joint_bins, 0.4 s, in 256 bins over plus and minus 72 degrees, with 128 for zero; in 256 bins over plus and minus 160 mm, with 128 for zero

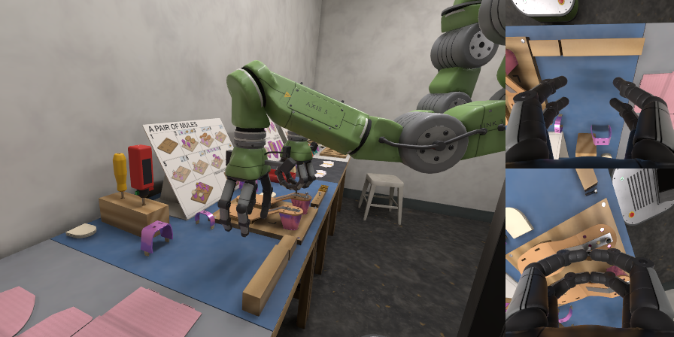R joints -31 7 37 72 113 155 -11, 472 32 91, 0 -1 -100, -91 42 0, 3, tips 19 -10 131, 18 9 131, -18 6 130, -18 -6 130. L joints 17 -13 73 51 57 -144 -53, 488 324 114, 0 -1 -100, 4 100 -1, 68, tips 19 42 147, 18 -42 147, -18 -42 146, -18 42 147. Torso joints 721. Base. Camera 286 757 347, 39 -88 -26, -91 -42 4

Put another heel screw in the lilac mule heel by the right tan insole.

126 128 129 126 124 128 128 0 128 128 128 128 128 128 128 128 128 128 128 128 128 128 128 128 128 128 128 137 128 128 128 128 128 128 128 128 128 128 128 128 128 128 128 128
